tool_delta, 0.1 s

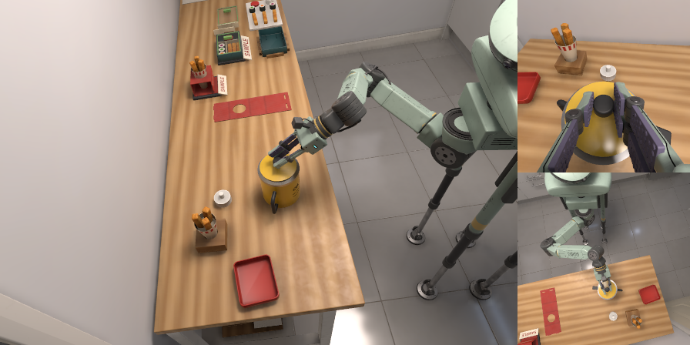R -38 798 653, -80 58 -14, -17 0 99, 26. Base. Camera 976, -10 79 60, 99 12 0

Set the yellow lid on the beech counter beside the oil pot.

R510499493500500500474 B500500500
